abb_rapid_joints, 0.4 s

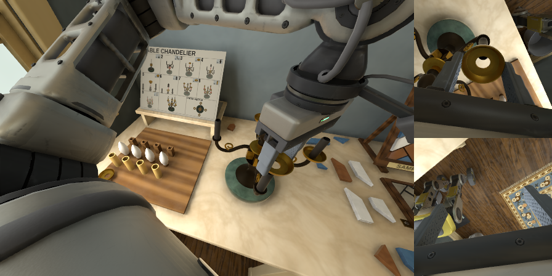R joints 24 116 14 110 129 -115 26, 250 -390 441, 0 0 -100, 0 -100 0, 110. L joints 118 24 -91 117 -63 88 -23, 305 38 308, 0 0 -100, -90 43 0, 56. Torso joints 473. Base. Head 36 44. Camera 106 49 510, 58 43 -69, 59 -80 0
T_ROB_R: MoveAbsJ [23.9,115.7,13.9,109.5,129.0,-115.0,26.2], vmax, fine, tool0;
T_ROB_R: g_MoveTo 110.0;
T_ROB_L: MoveAbsJ [117.8,24.5,-90.8,117.0,-62.6,88.1,-23.4], vmax, fine, tool0;
T_ROB_L: g_MoveTo 55.6;
Set_torso [472.7];
Set_base [0.0,0.0,0.0];
Set_head [36.5,43.7];

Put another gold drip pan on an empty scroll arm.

T_ROB_L: MoveAbsJ [116.2,24.6,-92.0,118.4,-64.7,86.6,-22.6], vmax, fine, tool0;
T_ROB_L: g_MoveTo 45.7;
